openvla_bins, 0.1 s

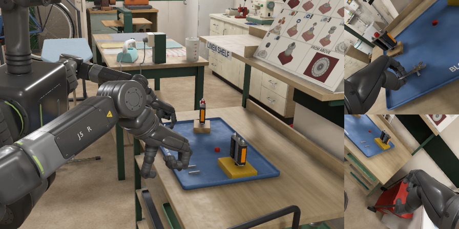R -12 131 816, -1 93 36, 86 -17 47, 32, tips 16 15 109, 15 80 110, 6 43 74, -10 40 66, -22 39 59. L -23 58 1553, 5 93 37, -96 15 -24, 6, tips 15 -36 124, 24 -57 125, 6 -57 125, -10 -43 56, -22 -42 51. Base. Camera 638, 1 -93 -36

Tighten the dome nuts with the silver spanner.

128 128 128 128 128 128 85 128 128 128 128 128 128 128 128 128 128 128 128 128 128 128 128 129 128 128 128 128 0 128 128 128 128 128 128 128 128 128 128 128 128 128 128 128 128 128 128
